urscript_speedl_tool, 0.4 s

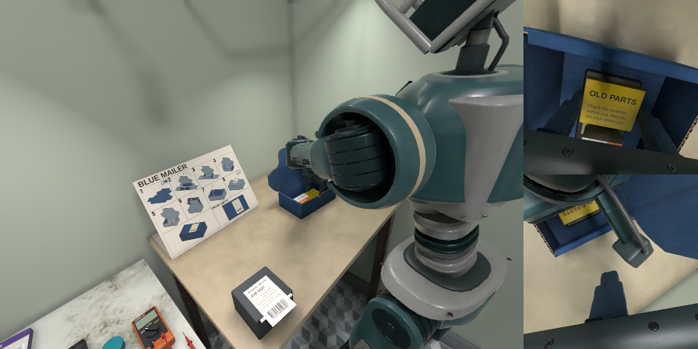R 283 485 962, -15 96 22, -42 -27 87, 0. L 183 587 901, 0 100 0, 60 0 -80, 68. Base. Camera 615, -4 46 89, 100 10 0

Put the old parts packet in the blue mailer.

speedl(in_tool([0.030, 0.124, -0.105, 0.53, 0.85, -0.11]), a=5) # right
rq_move(195) # right
speedl(in_tool([0.002, -0.002, -0.072, 0.12, 0.00, 0.01]), a=5) # left
rq_move(66) # left
set_base([0.000, 0.000, 0.000])
